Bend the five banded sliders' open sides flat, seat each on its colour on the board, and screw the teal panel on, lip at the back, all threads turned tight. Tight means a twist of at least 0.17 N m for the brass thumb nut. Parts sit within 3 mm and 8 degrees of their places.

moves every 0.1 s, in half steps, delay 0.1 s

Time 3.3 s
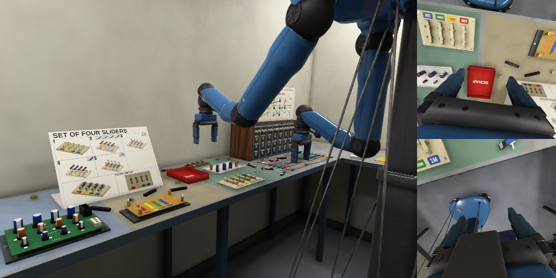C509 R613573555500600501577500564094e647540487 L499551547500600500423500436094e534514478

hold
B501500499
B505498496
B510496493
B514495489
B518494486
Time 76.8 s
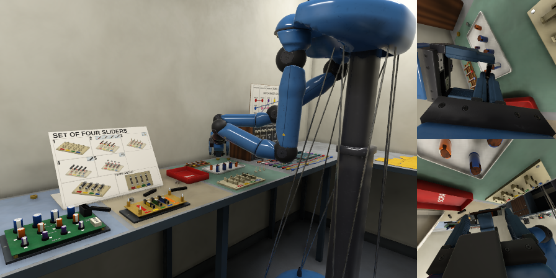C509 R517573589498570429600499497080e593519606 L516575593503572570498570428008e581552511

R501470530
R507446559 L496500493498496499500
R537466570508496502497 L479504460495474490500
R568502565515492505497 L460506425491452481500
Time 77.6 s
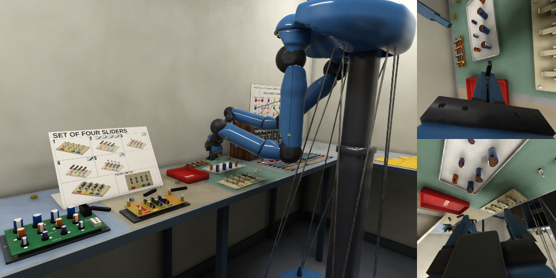C509 R536569613487584448598519505077e613536608 L504577569485579560546559434007e585552509

R576518567535496521500 L450510403489440476500
R576516567533494516500 L451510401489440476500
R578516566531494509500 L451510401488442478500
R580518566530496505500 L451510399488440478500
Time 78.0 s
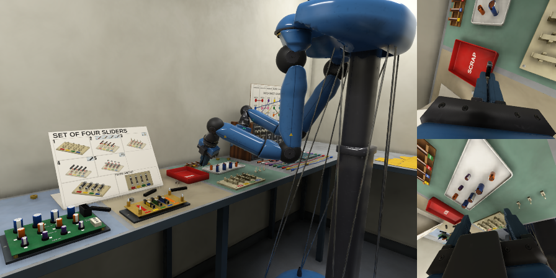C509 R551572626477592467595529514077e629545604 L494580551477586546577545455007e582552511

R580516566527498500500 L453510400487440475500
R580516566526496497500 L453510400487440475500
R580516566525496495500 L453510400488440478500
R583516565523496492500 L455508401488440478500
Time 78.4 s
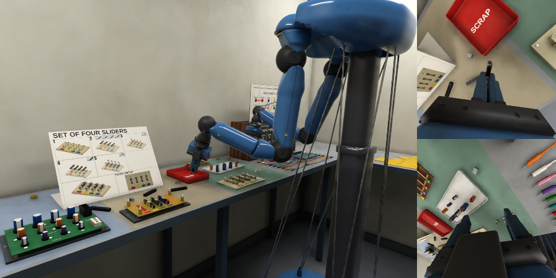C509 R569576641477596486594526522077e640548601 L484582529477593528596526492007e572552511

R583516565520496489500 L455508401489440476500
R583514565516496488500 L458508399489442476500
R583514563514494488500 L457508401487442475500
R583514563512494487500 L458506404486440477500
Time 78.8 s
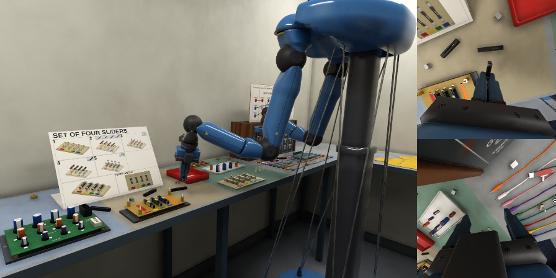C509 R587578655484599499595516528077e646550600 L474584507486598511594509534007e556549508

R583516563508494486500 L462514411489446480500
R583516563507492485500 L470526426491456483500
R579522557502492486500 L480538454493472489500
R571532549494494486500 L493548481497488497500
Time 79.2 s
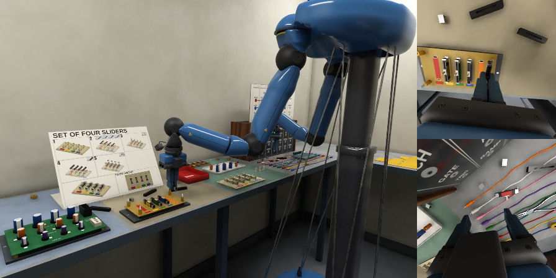C509 R605582669494600504594505533077e648550603 L466589489499600501575500566007e544544504

R547548531493496489500 L499536496
R521560515497498495500 L499514502500500500500
R506546502
R501516498
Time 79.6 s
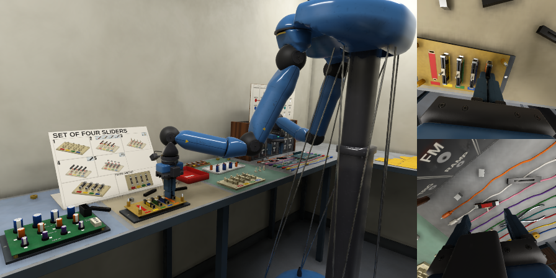C509 R614593675500600500593500536077e649549604 L466595488500600500573500568007e544544504

L501500498
hold
hold
hold
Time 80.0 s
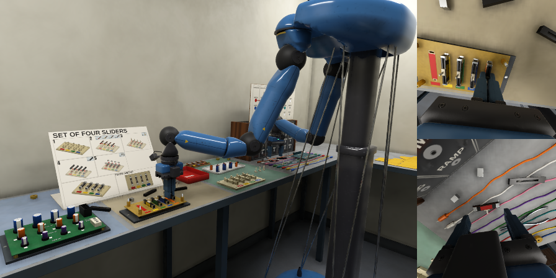C509 R614593674500600500593500536077e649549604 L466595488500600500573500568007e544544504

hold
R500500500 L502498501
hold
hold
R500510500 L501502498498500499500
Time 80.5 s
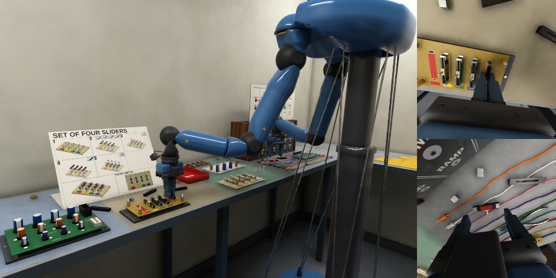C509 R614594674500600500593500536077e649549604 L466595488500600500573500568007e544544504

R502522501 L503504497
R502526501 L503504497
R502524501 L502504499
R500524500 L500504500
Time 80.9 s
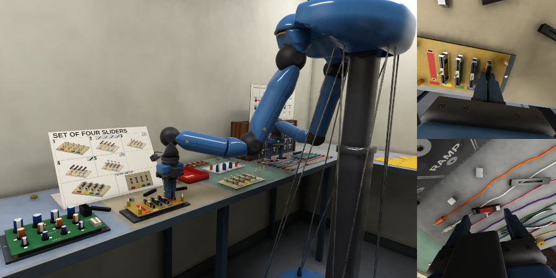C509 R614598675500600500593500536077e649549603 L467596487500600499573500568007e544544504

R501522498498500499460 L500506500
R501514498498500499460 L500506500
R502504501500500500460 L500508500
hold
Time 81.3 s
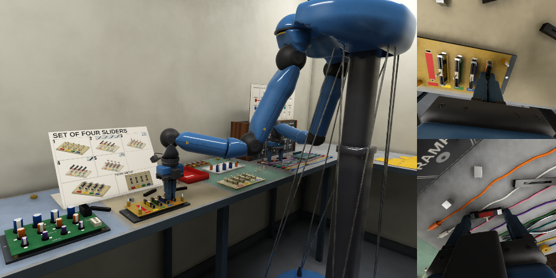C509 R614602674500600499593500536069e650549603 L467597488500600499573500568008e544544504

R500498500500500500490
R498498499500500500490
R498500499500500500490
R500500500
hold
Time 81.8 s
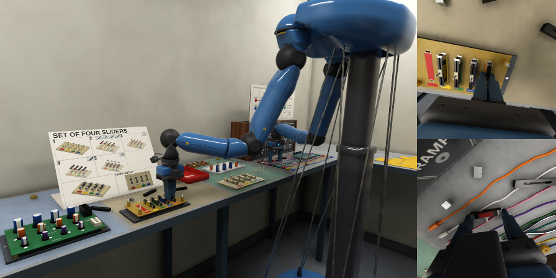C509 R614602674500600499593500536066e650549603 L467597488500600499573500568007e545544504

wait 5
R498498499
hold
hold
hold
L501502498498500499510
L501502498498500499509
hold
hold
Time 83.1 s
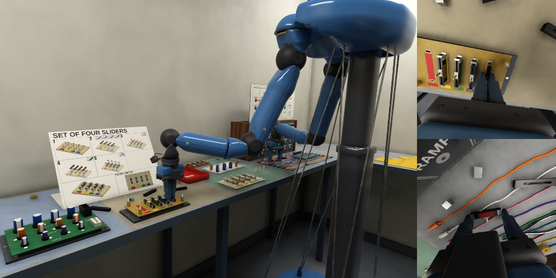C509 R614602675500600499593500536066e649549603 L467597487500600499573501568015e545545504

hold
L500500500
R500476500 L500486500
R500432500 L500460500
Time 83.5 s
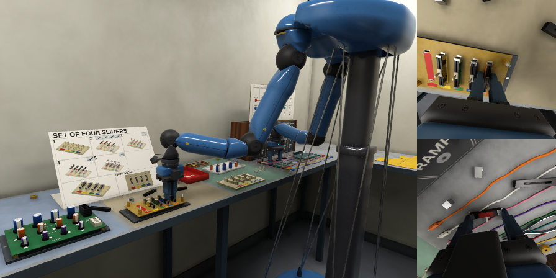C509 R614598674500600499593500536066e649549603 L467595487500600499573501568016e545545504

R489410488503502503500 L500440500
R468418469508506509500 L500432500
R447442448505510512500 L510444516505514504506
R433470432498512514500 L526466544509538513500
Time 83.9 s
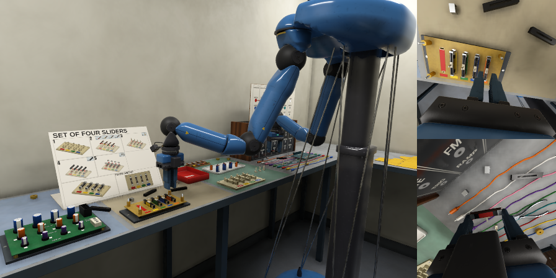C509 R607583668495600504595504532066e649550601 L467583489499600500576501565016e544544504

R425488423493512515500 L540482567513556519500
R426494421487512515500 L544486574514560521500
R426496419483512514500 L544484574514560521500
R424494418481512513500 L544484574514560521500
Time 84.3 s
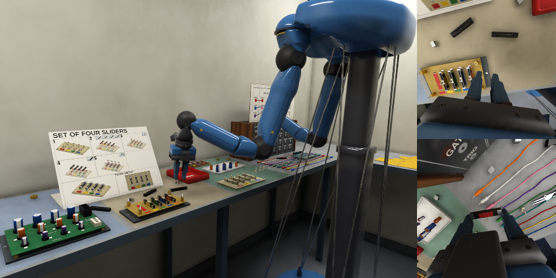C509 R589581649483599496596517521066e649551596 L478578506485598515597512521022e559549508

R423494416478510510500 L544486574514560521500
R423492416474510509500 L543486572514560521500
R425492417473512506500 L545484572514560521500
R427492417470512503500 L547484573514560521500
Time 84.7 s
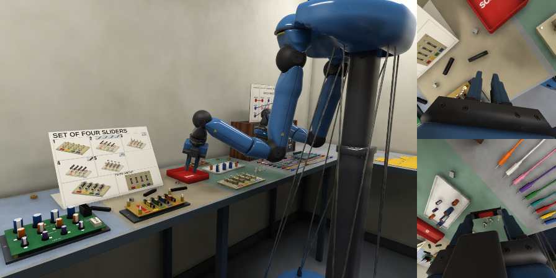C509 R574579633478596482596524510066e645550596 L487575520480593531595526483022e572552510

R428492415467510498500 L549484573514560521500
R428492415466510494500 L549482573514560521500
R428492415466512490500 L547482573515560519500
R428490415463514483500 L549484571515560519500
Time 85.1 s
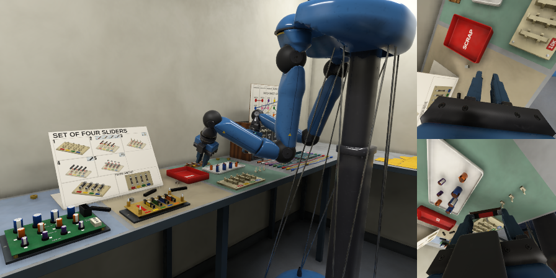C509 R556577612481588458598519494066e636548598 L499571539486585551568546443022e580552511

R429490416464514481500 L550484570514560521500
R429490416468514482500 L550484570514560521500
R427490417471514487500 L552482570514558521500
R426488419475516494500 L552482570514558521500
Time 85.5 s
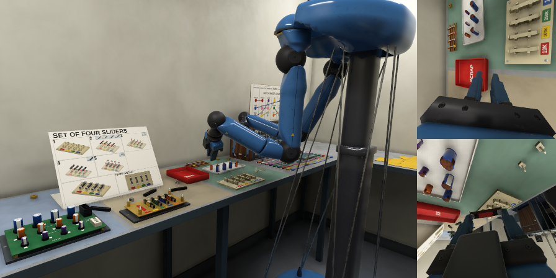C509 R542575595486580441598505483066e623543600 L509568552497578562534560427022e585552511

R424488418480518498500 L552484568515560519500
R424490418481516500500 L553484566515560519500
R441494438485512500500 L550494568513554519500
R471496472492508500500 L545514572510544516500
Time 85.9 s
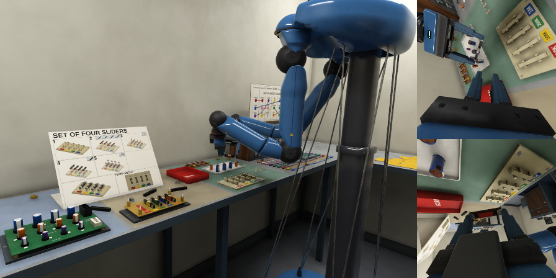C509 R527573579480571433596500472066e615540597 L521565567515572568491569428022e584552510

L533520558506528508500
L515512527503512503500
hold
hold
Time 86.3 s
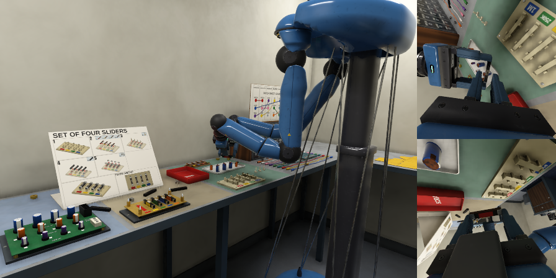C509 R526573579479570432596500471066e615540597 L525568575521571568478571433022e584552510

hold
hold
hold
L500500500
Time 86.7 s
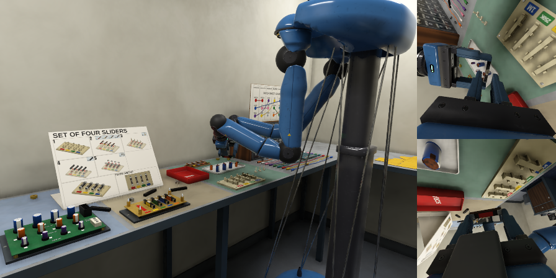C509 R526573578479570432596500471066e615540597 L525568575521571568479571433022e584552510

hold
hold
hold
L503514511
L506526527498500501500
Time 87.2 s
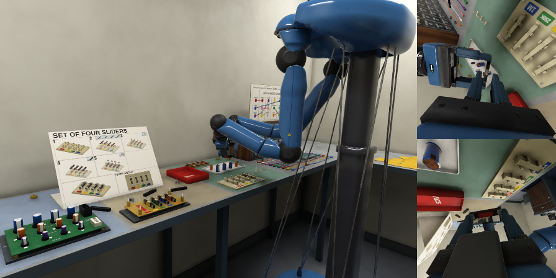C509 R526573578479570432596500471066e615540597 L525568575521571568479571433022e584552509

L509530532
L508528528498498501500
L505516516
L503506505500500500500
